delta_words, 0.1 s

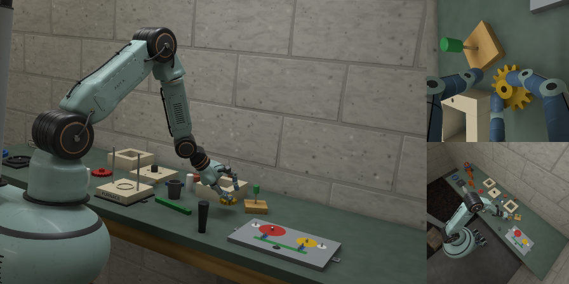R 97 533 1500, 66 72 24, -67 70 -25, 29, tips 0 -28 146, 17 10 147, -18 9 147. Base. Camera 606, 2 23 97, 100 -7 0

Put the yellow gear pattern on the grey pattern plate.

R right 30 up 9 near 30 cw 2 close 15t500500500i490499496m511499496 B500500500
